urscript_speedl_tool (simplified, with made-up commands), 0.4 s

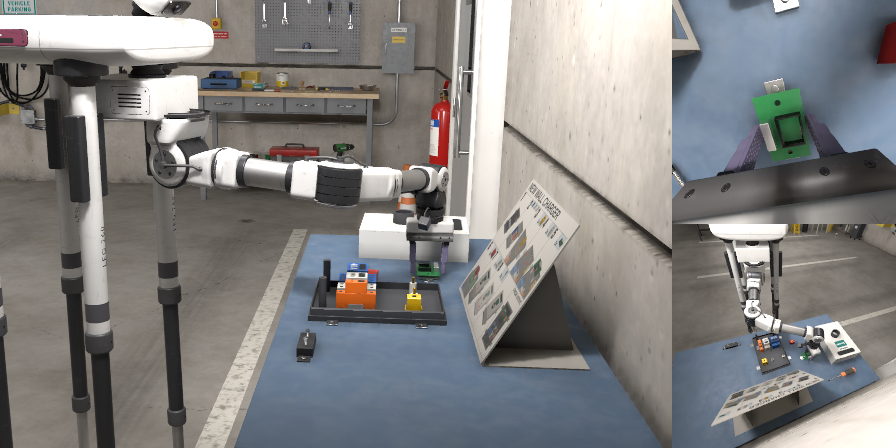R 232 566 1827, 0 100 1, -100 0 5, 62. Base. Camera 584, 0 24 97, 100 -1 0

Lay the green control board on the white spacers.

speedl(in_tool([0.002, 0.000, -0.031, 0.00, 0.00, 0.00]), a=5)
rq_move(139)
set_base([0.000, 0.000, 0.000])
